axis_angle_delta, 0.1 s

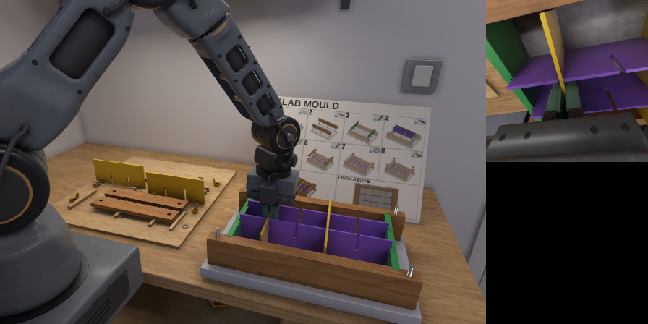R 382 -285 87, 0 0 -100, 0 -100 0, 3. Base. Camera -201 -400 463, 88 27 -39, 30 -96 1

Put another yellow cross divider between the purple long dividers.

position: 0.0 0.0 -0.1; rotation: -0.96 0.26 0.11 0.1; gripper: 1.6
base: 0.0 0.0 0.0
